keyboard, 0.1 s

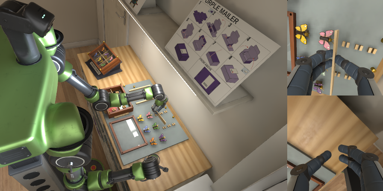R 155 1073 388, 0 100 1, -33 1 -94, 14, tips 0 -16 146, 12 15 147, -12 15 147. L 218 1088 818, -11 99 -6, 84 13 52, 0, tips 0 6 145, 12 -9 146, -12 -9 146. Base. Camera 1982, 8 75 66, 99 -11 0

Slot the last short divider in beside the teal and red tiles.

R> x1 L> a24 r7 w6 q6
